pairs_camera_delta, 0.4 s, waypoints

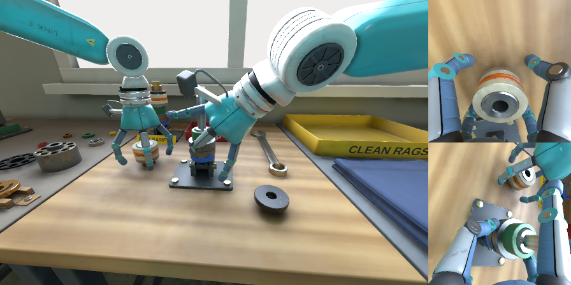R -32 8 299, -62 52 59, 46 -37 81, 49, tips 0 -9 124, 80 0 121, 0 53 123, -76 0 122. L -167 32 387, 0 91 40, -46 -36 81, 90, tips 0 51 123, 51 0 123, 0 -52 123, -51 0 123. Base. Camera 211, 0 -91 -41

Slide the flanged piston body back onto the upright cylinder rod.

R: position x=-1 y=+3 z=+0 rotation rx=-0.2 ry=+0.0 rz=-0.2 grip=+77 thumb thumb_x=+0 thumb_y=-62 thumb_z=+0 index index_x=-6 index_y=+0 index_z=+2 middle middle_x=+0 middle_y=+19 middle_z=+0 ring ring_x=+2 ring_y=+0 ring_z=+1 | L: position x=+0 y=+0 z=+0 grip=+1 thumb thumb_x=+0 thumb_y=+0 thumb_z=+0 index index_x=+0 index_y=+0 index_z=+0 middle middle_x=+0 middle_y=+0 middle_z=+0 ring ring_x=+0 ring_y=+0 ring_z=+0 | base forward=+0 left=+0 turn_left=+0.0
